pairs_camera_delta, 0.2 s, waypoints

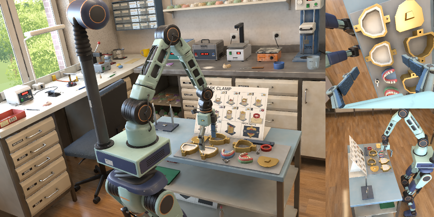R 240 183 1715, 12 93 35, 50 -36 78, 138. Base. Camera 893, -13 -92 -36

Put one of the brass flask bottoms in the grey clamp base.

position x=-1 y=+7 z=+4 rotation rx=+0.2 ry=+0.7 rz=-0.5
